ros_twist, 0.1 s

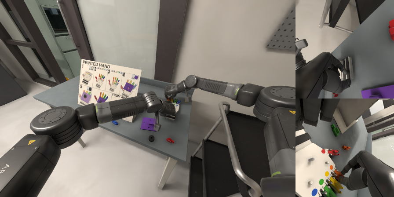R 652 -317 32, 37 -14 -92, 43 90 4, 0, tips 15 37 125, 17 54 126, 6 44 65, -10 42 58, -22 41 52. L 508 -233 27, 48 -7 -87, 13 99 -1, 5, tips 15 -32 125, 15 -61 125, 6 -44 74, -10 -40 66, -21 -40 60. Base. Head -14 32. Camera 142 -24 471, 76 -20 -62, -24 -97 3

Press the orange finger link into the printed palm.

right_twist: {linear: {x: 0.000, y: 0.000, z: -0.011}, angular: {x: 0.00, y: 0.00, z: 0.00}}
right_gripper: {position: 0.000}
right_thumb: {thumb_x: -0.001, thumb_y: -0.014, thumb_z: 0.001}
right_index: {index_x: -0.002, index_y: 0.017, index_z: 0.002}
right_middle: {middle_x: 0.000, middle_y: 0.000, middle_z: 0.000}
right_ring: {ring_x: 0.000, ring_y: 0.000, ring_z: 0.000}
right_little: {little_x: -0.002, little_y: 0.000, little_z: -0.015}
left_twist: {linear: {x: 0.000, y: 0.000, z: 0.000}, angular: {x: 0.00, y: 0.00, z: 0.00}}
left_gripper: {position: 0.005}
left_thumb: {thumb_x: 0.000, thumb_y: 0.000, thumb_z: 0.000}
left_index: {index_x: 0.000, index_y: 0.000, index_z: 0.000}
left_middle: {middle_x: 0.000, middle_y: 0.000, middle_z: 0.000}
left_ring: {ring_x: 0.000, ring_y: 0.000, ring_z: 0.000}
left_little: {little_x: 0.000, little_y: 0.000, little_z: 0.000}
cmd_vel: {linear: {x: 0.000, y: 0.000}, angular: {z: 0.00}}
head: {pan: 0.00, tilt: 0.00}
